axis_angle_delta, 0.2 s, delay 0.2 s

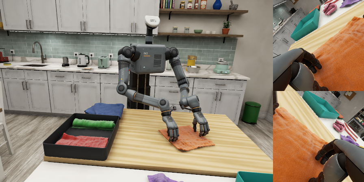R 596 -92 804, 2 -1 -100, 100 -7 2, 47, tips 17 15 124, 26 78 125, 6 78 125, -15 78 121. L 618 113 807, 3 1 -100, -100 7 -2, 47, tips 17 -15 124, 26 -78 125, 6 -78 125, -15 -78 121. Base. Camera 1382 -715 1388, -87 40 -28, 41 91 3

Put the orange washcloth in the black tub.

right position: 0.0 0.0 -0.6; gripper: 4.6; thumb: 0.0 0.0 0.0; index: 0.0 0.0 0.0; middle: 0.0 0.0 0.0; ring: 0.0 0.0 0.0
left position: 0.0 0.0 -0.6; gripper: 4.7; thumb: -0.1 0.0 0.0; index: 0.0 0.0 0.0; middle: 0.0 0.0 0.0; ring: 0.0 0.0 0.0
base: 0.0 0.0 0.0
